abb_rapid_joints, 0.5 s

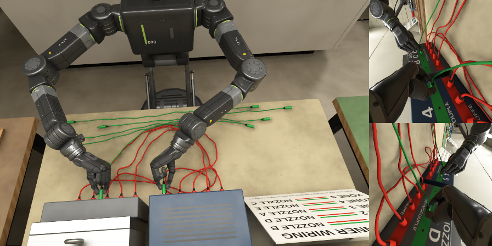R joints 87 47 -81 76 109 -30 -97, 701 -220 114, 83 1 -55, 0 100 0, 1, tips 14 35 124, 16 58 126, 7 45 62, -10 43 56, -22 42 51. L joints 88 22 -83 75 64 -30 -48, 700 -8 117, 84 -1 -55, 1 100 0, 0, tips 15 -37 125, 16 -59 126, 7 -45 62, -10 -43 55, -22 -42 51. Torso joints 245. Base. Camera 881 63 887, -47 1 -88, 6 100 -2
T_ROB_R: MoveAbsJ [86.5,47.3,-81.2,76.2,109.3,-30.4,-96.8], vmax, fine, tool0;
T_ROB_R: g_MoveTo 0.8;
T_ROB_R: Set_thumb [14.2,35.5,124.4];
T_ROB_R: Set_index [16.3,57.8,126.4];
T_ROB_R: Set_middle [6.6,44.9,62.2];
T_ROB_R: Set_ring [-10.2,42.9,56.0];
T_ROB_R: Set_little [-22.1,42.1,50.9];
T_ROB_L: MoveAbsJ [87.7,21.8,-82.9,75.0,63.7,-29.9,-47.6], vmax, fine, tool0;
T_ROB_L: g_MoveTo 0.2;
T_ROB_L: Set_thumb [15.0,-36.8,124.6];
T_ROB_L: Set_index [15.6,-59.3,125.8];
T_ROB_L: Set_middle [6.6,-44.7,62.3];
T_ROB_L: Set_ring [-10.2,-43.0,55.5];
T_ROB_L: Set_little [-22.3,-42.2,50.9];
Set_torso [245.3];
Set_base [0.0,0.0,0.0];

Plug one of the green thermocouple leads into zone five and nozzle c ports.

T_ROB_R: MoveAbsJ [86.5,47.3,-81.2,76.5,109.1,-30.0,-96.7], vmax, fine, tool0;
T_ROB_R: g_MoveTo 0.0;
T_ROB_R: Set_thumb [15.7,48.7,120.3];
T_ROB_R: Set_index [18.2,44.1,121.5];
T_ROB_R: Set_ring [-10.2,42.9,55.2];
T_ROB_R: Set_little [-21.7,42.1,50.9];
T_ROB_L: MoveAbsJ [87.7,22.0,-83.0,75.1,63.7,-29.8,-47.8], vmax, fine, tool0;
T_ROB_L: g_MoveTo 0.0;
T_ROB_L: Set_thumb [16.0,-48.6,121.1];
T_ROB_L: Set_index [17.6,-46.9,121.6];
T_ROB_L: Set_middle [6.6,-44.8,62.2];
T_ROB_L: Set_ring [-10.4,-43.4,55.9];
T_ROB_L: Set_little [-21.8,-42.3,51.1];
Set_base [0.1,0.1,0.0];
